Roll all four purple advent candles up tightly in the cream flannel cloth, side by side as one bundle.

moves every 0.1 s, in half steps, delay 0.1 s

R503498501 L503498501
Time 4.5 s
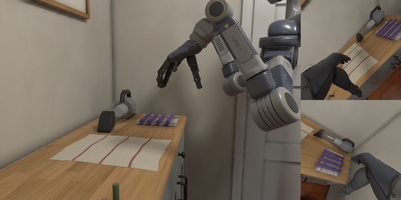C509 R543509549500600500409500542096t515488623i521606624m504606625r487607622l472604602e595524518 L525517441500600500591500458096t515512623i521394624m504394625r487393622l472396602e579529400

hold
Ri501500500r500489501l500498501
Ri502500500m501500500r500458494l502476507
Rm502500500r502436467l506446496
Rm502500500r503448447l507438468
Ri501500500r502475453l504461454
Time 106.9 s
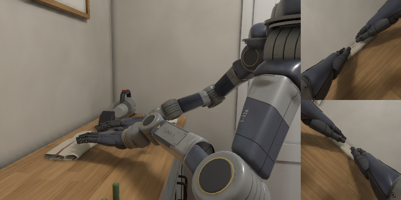C509 R471578469454589499411454498030t556604574i527643597m504653602r482645598l460623585e573539528 L463578435459589522578546457031t555396574i527354594m504347602r482355598l460377585e533549339

R484524504 L484524504
R481512506 L481512504
R473502506 L473502506m501500500
R464500509 L464502509
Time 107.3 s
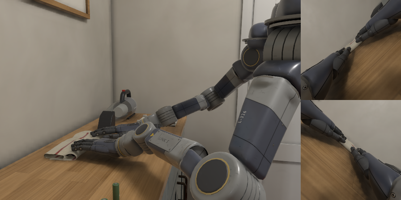C509 R466583471453588499412453498030t556604574i527643597m504653601r482645597l460623585e571541525 L458584436459588522577547457031t555396574i527354594m504346601r482355598l460377585e532550342

R456498511e465482494 L456502511
R456498511e465480494 L456500511m500501502
R462500510e470484491 L462498510r500502502
R470500508e476488490 L470498508i500501501
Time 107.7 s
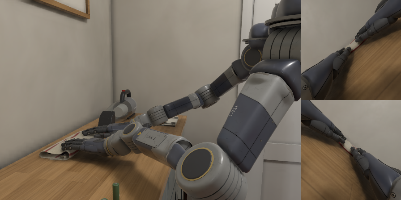C509 R458583473453588499412453498030t556604574i527644596m504654601r482645597l460623585e564538524 L450584438459588522577547457031t555396574i527354594m505346601r482354596l460377585e526547345

R478498505e482492492 L478498505m500501501
Re488494495 L489498501m500501500
R498498501 Li500502502
Lm500502502
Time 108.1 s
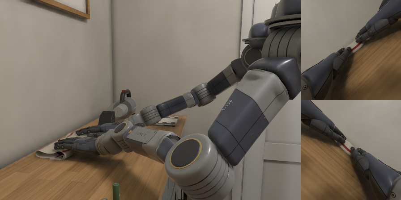C509 R452583474453588499412453498030t556604574i527644596m504653601r482645598l460623585e561536523 L443584440459588522577547457031t555396574i527355595m505346601r483355597l460377585e523544348

L502500499
R502498499 L502498499
R502484499 L502486499
R503466498 L502468499m499502502
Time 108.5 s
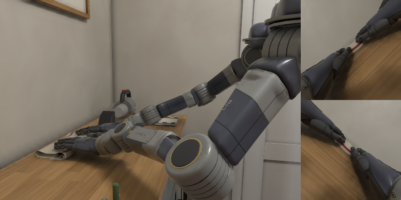C509 R452583474453588499412453498030t556604574i527643596m504653601r482645598l460623585e561536523 L443584440459588522577547457030t555396574i527357597m505346601r483355597l460377585e523544348

R514448497 L514448497m499500500e482472485
R530438492 L530436492m500499499e486472476
R555444488499500498500 L554442486499500498500e501484470
R577456482500500496500e527484528 L577456482498500497500e517498465
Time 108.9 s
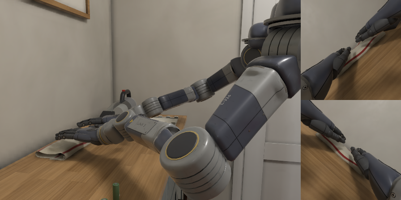C509 R454573473453588499412453498030t556604574i527643597m504653602r482645598l460623585e561531527 L446574439459588522578547457029t555396574i527357597m504347602r483356598l460377585e521540344

R589464478e531490526 L589464478498500497500e526506465
R591466479500500496500e531494524 L591466479498500497500e528506468
R591468479500500496500e531496519 L590468477498500497500e526504472
R589468478502500495500e527496515 L589468478498500497500
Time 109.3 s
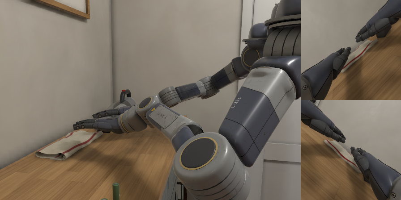C509 R472565469455589499411455499030t556604574i527643597m504653602r482645598l460623585e568529533 L464565435461590521578545457030t555396574i527357597m504346602r483356598l460377585e526541336

R582472479e520496512 L582470479497500495500
R574474482500500496500 L574474482
R563478486 L565478485498500497500
R552480487501500497500 L552480487
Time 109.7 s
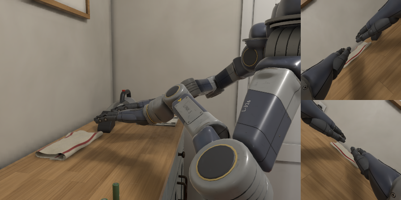C509 R490558465458591499409458499030t556604574i527643597m504653602r482645598l460623585e574529536 L482559430463591520580542456030t555396574i527357597m504346602r483356598l460377585e531542332

R542484488501500497500 L543486490
R532490491e499494503 L532490491499500498500
R519494496e499494503 L519494496
hold
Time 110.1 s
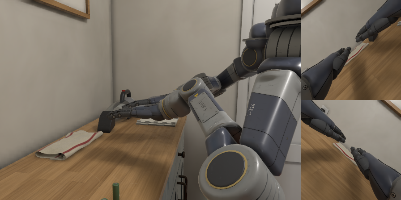C509 R499555463459591499409459499030t556604574i527643597m504653602r482645598l460623585e576529536 L491556428464591520580541456030t555396574i527357597m504346602r483356598l460377585e534543330

hold
R502500499 L502498499
hold
hold
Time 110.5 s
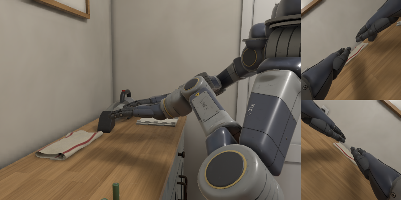C509 R500555463459591499409459499030t556604574i527643597m504653602r482645598l460623585e576529536 L492555428465591520580541456030t555396574i527357597m504346602r483356598l460377585e534543330

hold
hold
hold
hold
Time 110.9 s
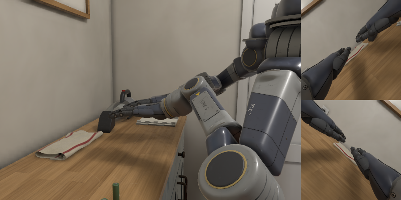C509 R500555463459591499409459498030t556604574i527643597m504653602r482645598l460623585e576529536 L492555428465591520580541456030t555396574i527357597m504346602r483356598l460377585e534543330

hold
hold
hold
hold
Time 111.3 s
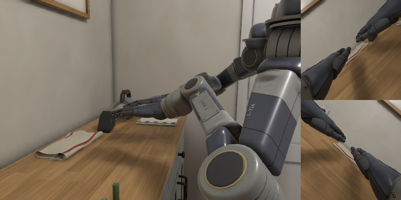C509 R500555463459591499409459498030t556604574i527643597m504653602r482645598l460623585e576529536 L492555428465591520580541456030t555396574i527357597m504346602r483356598l460377585e534543330

done
